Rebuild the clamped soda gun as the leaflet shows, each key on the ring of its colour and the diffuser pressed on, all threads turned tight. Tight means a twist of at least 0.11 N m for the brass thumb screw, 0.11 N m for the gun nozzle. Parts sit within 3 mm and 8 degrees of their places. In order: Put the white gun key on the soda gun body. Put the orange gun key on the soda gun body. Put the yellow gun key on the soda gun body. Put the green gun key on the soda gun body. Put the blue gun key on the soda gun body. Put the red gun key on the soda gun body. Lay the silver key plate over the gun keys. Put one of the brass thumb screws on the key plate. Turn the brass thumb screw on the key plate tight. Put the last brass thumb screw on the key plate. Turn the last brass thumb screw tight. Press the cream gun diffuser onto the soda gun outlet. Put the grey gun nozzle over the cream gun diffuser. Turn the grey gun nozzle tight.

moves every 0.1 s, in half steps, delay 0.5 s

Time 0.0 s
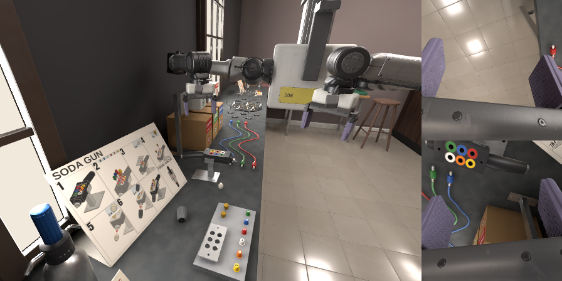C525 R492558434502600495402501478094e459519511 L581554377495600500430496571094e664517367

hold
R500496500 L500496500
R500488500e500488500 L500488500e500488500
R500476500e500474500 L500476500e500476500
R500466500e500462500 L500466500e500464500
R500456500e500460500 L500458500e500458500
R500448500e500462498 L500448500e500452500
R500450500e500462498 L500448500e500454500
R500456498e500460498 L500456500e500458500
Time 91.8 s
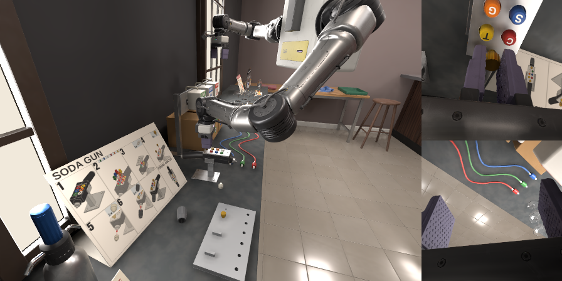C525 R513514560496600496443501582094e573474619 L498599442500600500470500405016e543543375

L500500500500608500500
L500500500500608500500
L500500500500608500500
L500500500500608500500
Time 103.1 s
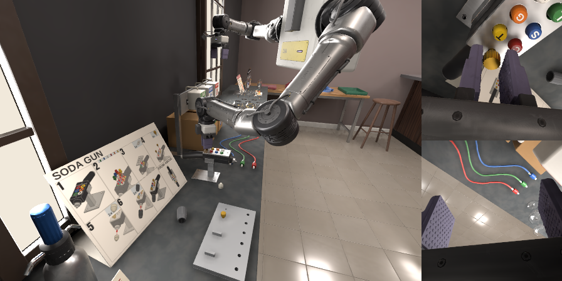C525 R513514560496600496443501582094e573474619 L498599442500600500538500407022e546547377

hold
hold
hold
hold
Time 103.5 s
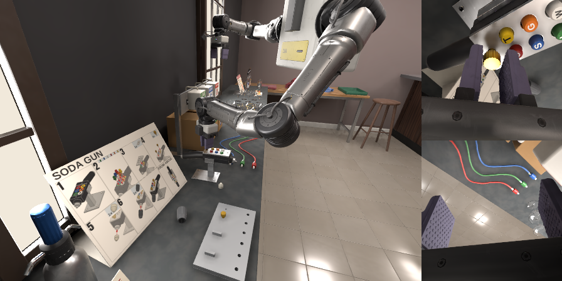C525 R513514560496600496443501582094e573474619 L498599442500600500554500416022e548549378

L500500500500544500500
L500500500498588500500
L500500500498602500500
L500500500498602500500
L500500500498604498500e470464486
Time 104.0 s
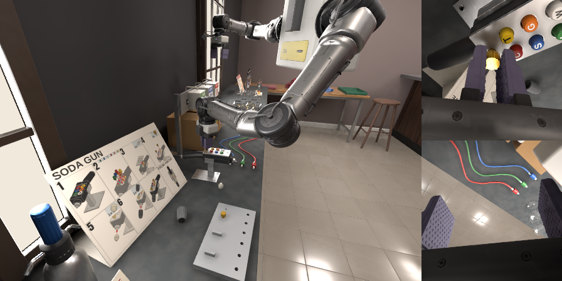C525 R513514560496600496443501582094e573474619 L498599442500600500554500416015e548549378

L500500500498604498500
L500500500500602500500
L500500500500602500500
L500500500500604500500
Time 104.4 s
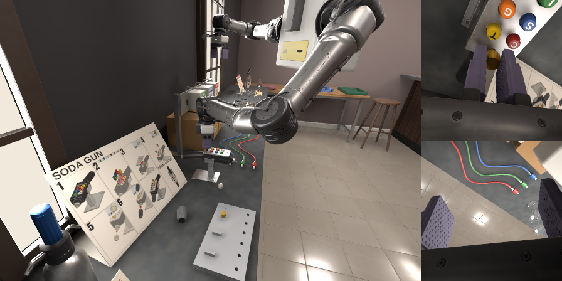C525 R513514560496600496443501582094e573474619 L498599442500600500495500400015e544545375

L500500500500604500500e476466494
L500500500500604500500
L500500500500602500500
L500500500500604500500
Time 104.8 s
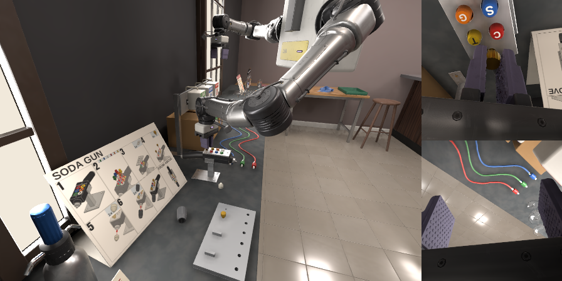C525 R513514560496600496443501582094e573474619 L498599442500600500426500433015e539538373

L500500500500604500500
L500500500500604502500e478468502
L500500500500606500500
L500500500500606500500
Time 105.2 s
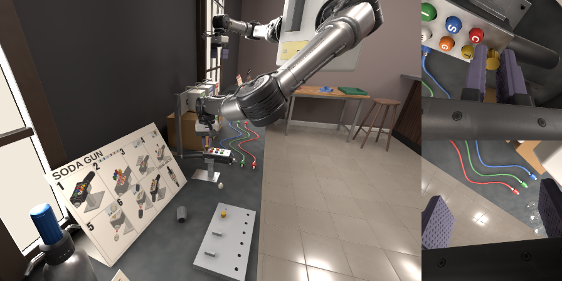C525 R513514560496600496443501582094e573474619 L498599442500600500400500505015e533531372

L500500500500604500500
L500500500500604500500
L500500500500598500500
L502500500500562500500
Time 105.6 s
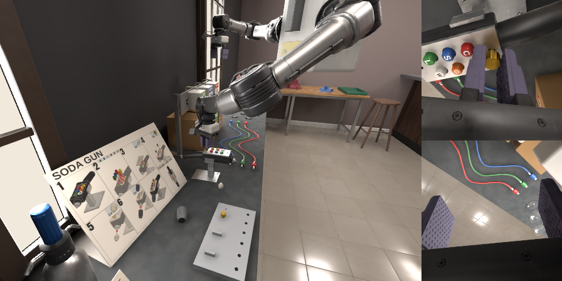C525 R513514560496600496443501582094e573474619 L498599442500600500432500573016e529524372

L502500500500522500500
hold
hold
L502500500500502500511
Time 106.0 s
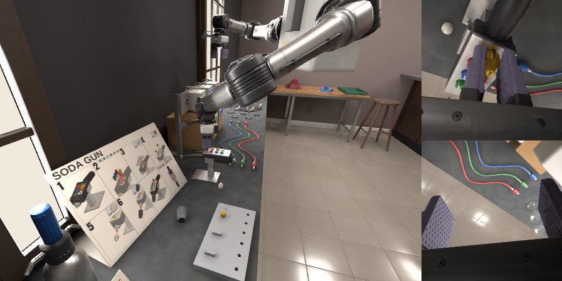C525 R513514560496600496443501582094e573474619 L498599442500600500503500600016e525519373

hold
hold
hold
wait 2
L498500500
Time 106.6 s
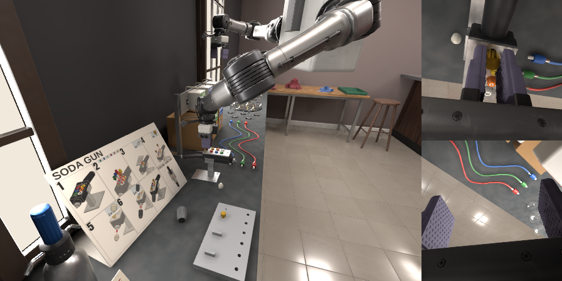C525 R513514560496600496443501582094e573474619 L498599442499600500521500598015e524517374

hold
hold
hold
L500484500
L500468498500496500503
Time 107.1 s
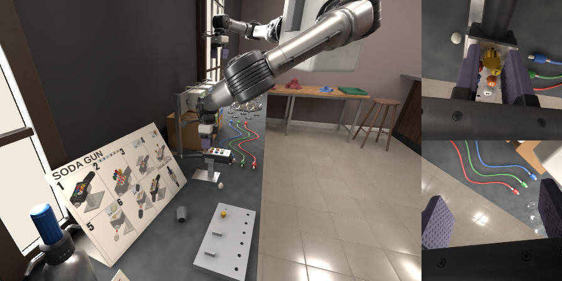C525 R513514560496600496443501582094e573474619 L498599442500600500522500598026e524517374

L502466490500482500500
L504476482500466500500e504486480
L506486474500450500500
L508492468500438500500
L510496460500424498500
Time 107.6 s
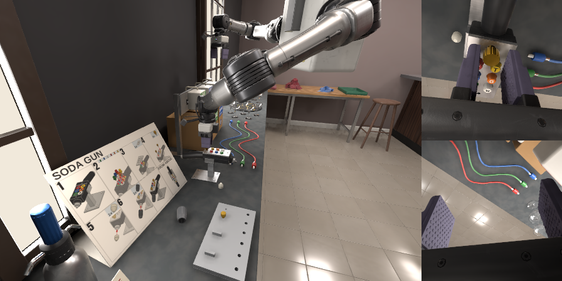C525 R513514560496600496443501582094e573474619 L498597442500600500522500598026e524516373

L512496454500412498500
L512500444500404500500
L516508436500402500500
L520524424500402500500
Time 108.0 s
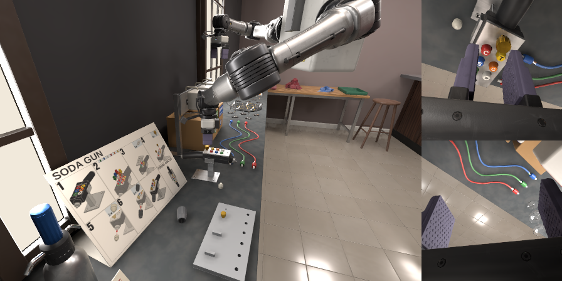C525 R513514560496600496443501582094e573474619 L499592438499600500491500600029e525513369

L522538412500402500500
L524546406500404500500e566514446
L522548406500406500500
L520548406500406500500
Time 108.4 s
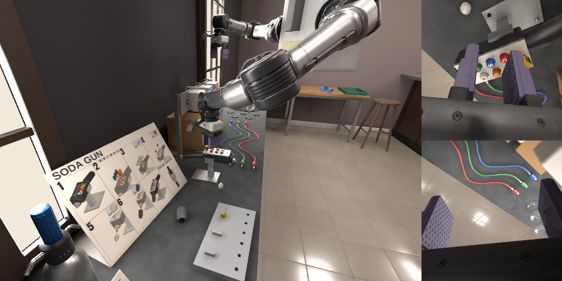C525 R513514560496600496443501582094e573474619 L502591427500600500431500572029e533516359

L524548406500406500500
L524546406498408500500
L522544410498410500500
L518546428500418500500
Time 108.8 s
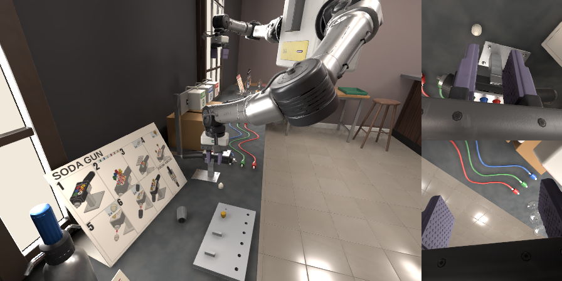C525 R513514560496600496443501582094e573474619 L506600407500600500400500507029e547521347

L514548448500430502500e526512494
L506546470500444502500
L502540486500458500500
L502530494500472500500
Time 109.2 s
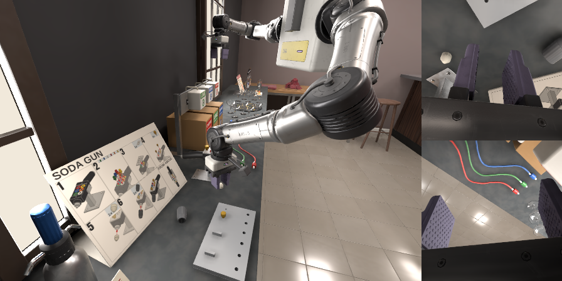C525 R513514560496600496443501582094e573474619 L511610387500600500420500440029e561523338

L502518496500482500500
L500508498
hold
hold
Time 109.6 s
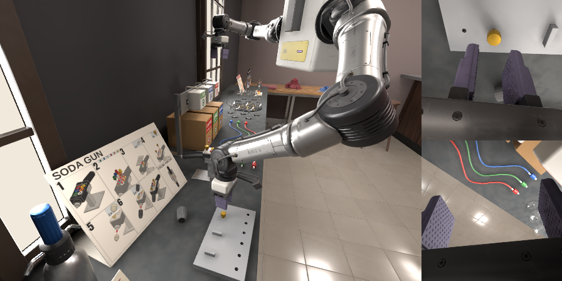C525 R513514560496600496443501582094e573474619 L514620376500600500459500409029e568526337

hold
L500512500
L500526500
L500532500
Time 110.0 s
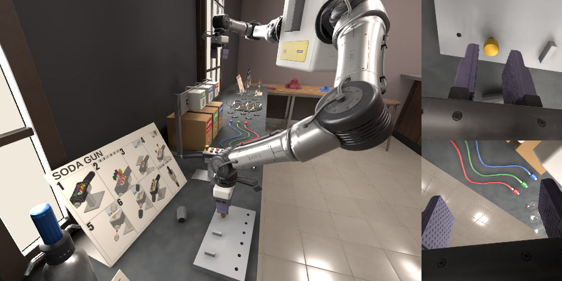C525 R513514560496600496443501582094e573474619 L514624376500600500470500405029e568529338

L498528500
L498516500
hold
hold
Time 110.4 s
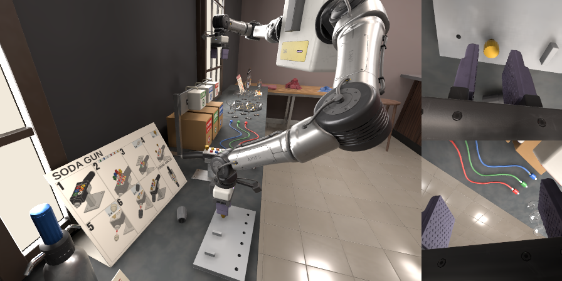C525 R513514560496600496443501582094e573474619 L514626376500600500469500405029e568530339

L500500500500500500481
L500500500
hold
hold
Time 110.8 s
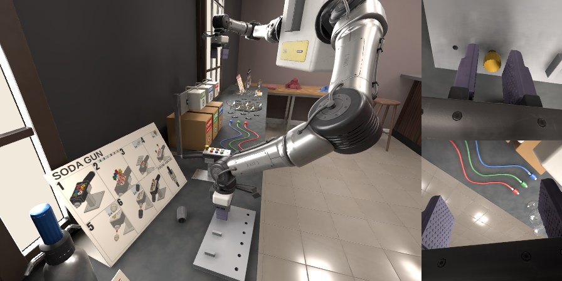C525 R513514560496600496443501582094e573474619 L514631376500600500469500405029e567533341

hold
hold
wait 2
L500484500500496500500
L500464500500490500500
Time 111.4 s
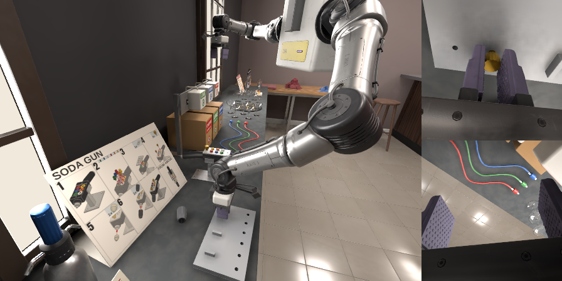C525 R513514560496600496443501582094e573474619 L514631376500600500469500405016e567533342

L500444506500478500500
L502430520500466500500
L504432540500452500500
L506444558500440500500e498496498
L508446572500430500500
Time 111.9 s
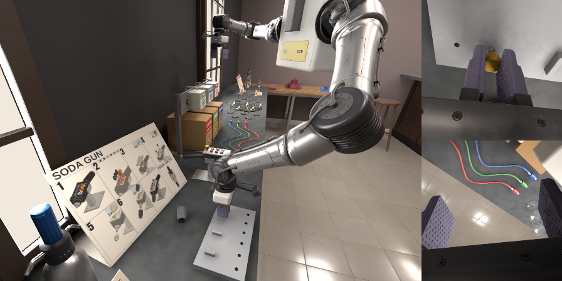C525 R513514560496600496443501582094e573474619 L514628376500600500471500404016e567532341

L506438580500424500500
L508436582502420498500
L510438582502418500500
L510440582500418500500
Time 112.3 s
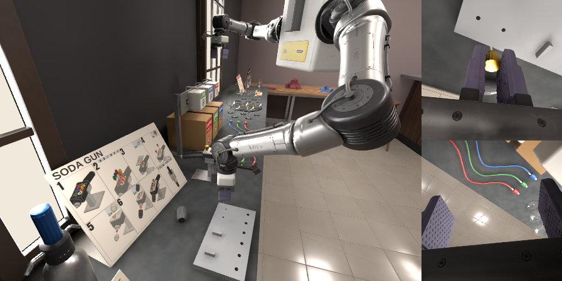C525 R513514560496600496443501582094e573474619 L515614382500600500501500400016e570528337

L510442586500418500500e476532540
L510456592500418500500e472540552
L510474594500420500500
L510488590500428500500
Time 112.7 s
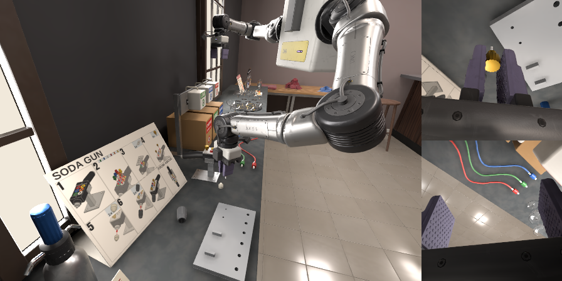C525 R513514560496600496443501582094e573474619 L516600399500600500556500417016e568531339

L508498580500438500500
L506512560502450500500
L504522540502462500500
L502528520500476500500
